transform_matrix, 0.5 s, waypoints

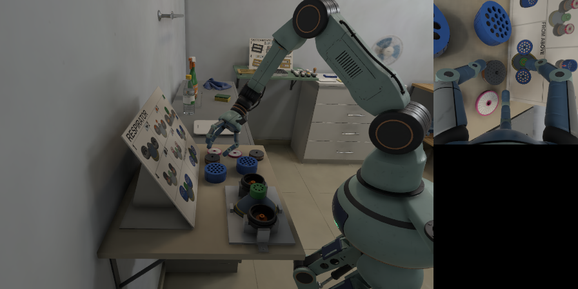R 494 -103 64, 40 64 -66, 91 -18 38, 77, tips 0 -47 146, 40 23 146, -40 23 147. Base. Camera 322 717 499, 18 -87 -46, -98 -21 3
matrix: -0.124 0.908 0.401 0.494 0.750 -0.179 0.637 -0.103 0.649 0.380 -0.659 0.064; gripper: 0.077; thumb: 0.000 -0.047 0.146; index: 0.040 0.023 0.146; middle: -0.040 0.023 0.147
base: 0.000 0.000 0.000

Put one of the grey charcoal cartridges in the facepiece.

matrix: -0.123 0.907 0.403 0.503 0.751 -0.180 0.636 -0.087 0.649 0.381 -0.658 0.037; thumb: 0.000 -0.046 0.146
